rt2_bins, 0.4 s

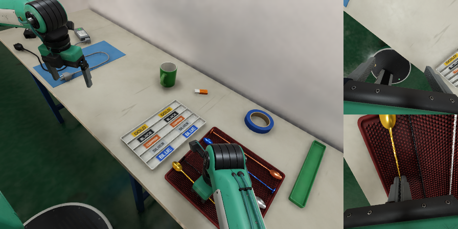R 494 -394 24, 0 1 -100, 99 -15 0, 2. L 460 146 182, 0 1 -100, 43 -91 -1, 110. Camera 242 -412 614, 55 37 -75, 62 -79 7

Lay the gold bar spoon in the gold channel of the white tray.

0 132 137 171 126 128 117 255 128 128 128 128 128 128 0
